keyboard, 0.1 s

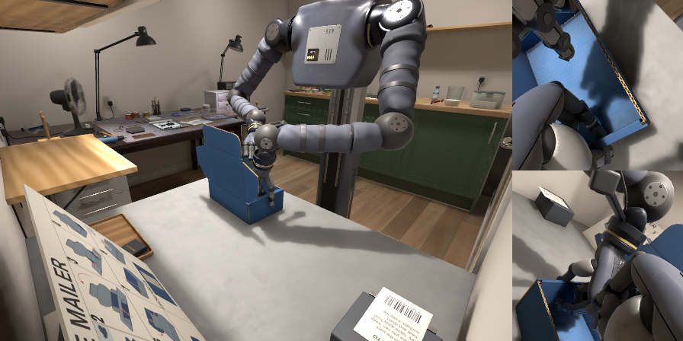R 15 319 769, -1 90 -44, 1 -44 -90, 0, tips 21 44 81, 17 48 125, 7 44 74, -10 40 66, -22 39 60. L 37 401 687, 32 91 -25, 63 -40 -66, 1, tips 17 -33 123, 17 -53 121, 6 -45 63, -10 -43 56, -22 -42 51. Base. Camera 440, 0 39 92, 100 0 0

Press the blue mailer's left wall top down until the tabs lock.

R> d13 f2 s9 k2 e4 L> x1
